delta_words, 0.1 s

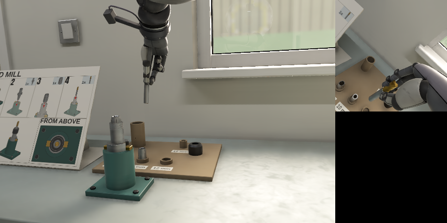R -48 34 661, -20 98 5, 21 0 98, 3, tips 12 31 104, 21 50 105, 5 44 105, -8 36 47. Base. Camera 1051, -1 17 99, 100 4 0

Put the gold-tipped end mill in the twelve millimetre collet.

R left 21 up 16 near 34 ccw 13 close 3t501508498i499495498m500498499r500500500 B500500500
